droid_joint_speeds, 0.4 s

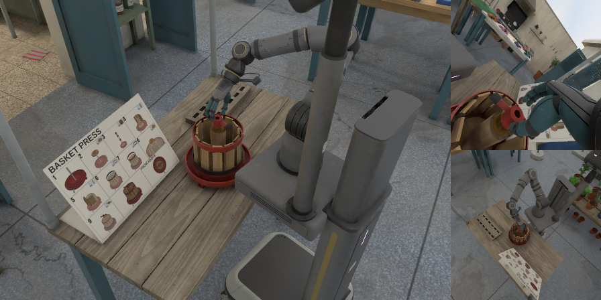R joints 90 50 94 128 -1 54 -86, 342 86 250, -1 21 -98, -4 98 21, 45, tips 13 11 104, 18 68 105, 4 69 106. Torso joints 589. Base. Camera -390 820 1108, 49 -52 -70, -73 -69 0

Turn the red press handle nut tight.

[0.00, 0.00, 0.00, 0.00, 0.00, 0.00, 0.00, 0.44, 0.005, 0.004, 0.000, 0.000, 0.004, 0.000, 0.000, 0.000, 0.000, 0.000, 0.000, 0.000, 0.000]
